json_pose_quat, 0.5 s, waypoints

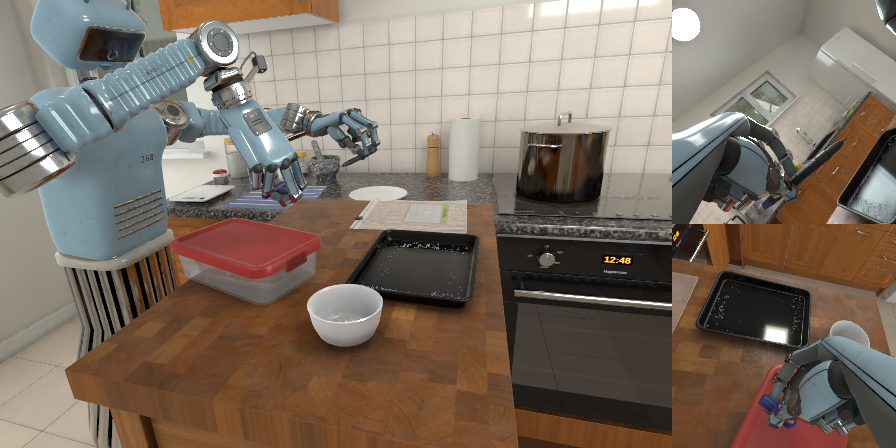R 511 -88 165, -44 44 -78, 78 -23 -58, 6, tips 17 75 127, 27 98 128, 8 98 127, -10 65 58, -22 63 51. L 610 169 185, 56 -12 -82, -71 45 -55, 4, tips 16 -78 126, 24 -99 127, 4 -98 127, -10 -64 58, -22 -63 51. Camera 847 -725 339, -31 89 -33, 95 31 -6
{"right": {"position": [0.511, -0.088, 0.165], "rotation": [0.325, -0.783, -0.527, 0.064], "gripper": 0.006, "thumb": [0.017, 0.075, 0.127], "index": [0.027, 0.098, 0.128], "middle": [0.008, 0.098, 0.127], "ring": [-0.010, 0.065, 0.058], "little": [-0.022, 0.063, 0.051]}, "left": {"position": [0.610, 0.169, 0.185], "rotation": [0.219, -0.485, 0.822, -0.204], "gripper": 0.004, "thumb": [0.016, -0.078, 0.126], "index": [0.024, -0.099, 0.127], "middle": [0.004, -0.098, 0.127], "ring": [-0.010, -0.064, 0.058], "little": [-0.022, -0.063, 0.051]}}

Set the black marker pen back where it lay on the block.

{"right": {"position": [0.514, -0.209, 0.152], "rotation": [0.188, -0.787, -0.587, 0.025], "gripper": 0.000, "thumb": [0.021, 0.102, 0.114], "index": [0.022, 0.081, 0.122], "middle": [0.005, 0.081, 0.121], "ring": [-0.010, 0.065, 0.057], "little": [-0.021, 0.063, 0.051]}, "left": {"position": [0.669, 0.247, 0.155], "rotation": [0.124, -0.593, 0.786, -0.121], "gripper": 0.000, "thumb": [0.018, -0.101, 0.115], "index": [0.022, -0.083, 0.121], "middle": [0.005, -0.083, 0.121], "little": [-0.021, -0.063, 0.051]}}
